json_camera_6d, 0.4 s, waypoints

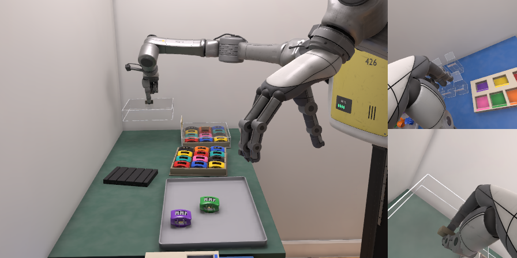R -197 -128 1709, 2 96 29, -4 -29 96, 0, tips 17 39 134, 17 61 135, 7 48 68, -12 46 60. L 137 23 599, 2 96 29, 94 -12 32, 104, tips 9 10 133, 25 -112 135, 7 -113 135, -11 -113 131. Base. Camera 566, -2 -96 -29
{"right": {"position": [-0.197, -0.128, 1.709], "rotation": [-0.999, 0.034, -0.026, -0.035, -0.293, 0.955], "gripper": 0.000, "thumb": [0.017, 0.039, 0.134], "index": [0.017, 0.061, 0.135], "middle": [0.007, 0.048, 0.068], "ring": [-0.012, 0.046, 0.060]}, "left": {"position": [0.137, 0.023, 0.599], "rotation": [-0.345, -0.266, 0.900, 0.938, -0.123, 0.323], "gripper": 0.104, "thumb": [0.009, 0.010, 0.133], "index": [0.025, -0.112, 0.135], "middle": [0.007, -0.113, 0.135], "ring": [-0.011, -0.113, 0.131]}, "base": [0.000, 0.000, 0.000]}

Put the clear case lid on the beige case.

{"right": {"position": [-0.102, -0.106, 1.584], "rotation": [-1.000, 0.018, 0.017, 0.011, -0.287, 0.958], "gripper": 0.000, "thumb": [0.018, 0.055, 0.128], "index": [0.020, 0.046, 0.129], "middle": [0.007, 0.048, 0.068], "ring": [-0.012, 0.046, 0.060]}, "left": {"position": [0.137, 0.023, 0.599], "rotation": [-0.345, -0.268, 0.900, 0.938, -0.123, 0.323], "gripper": 0.104, "thumb": [0.009, 0.010, 0.133], "index": [0.025, -0.112, 0.135], "middle": [0.007, -0.113, 0.135], "ring": [-0.011, -0.113, 0.131]}, "base": [0.000, 0.000, 0.000]}
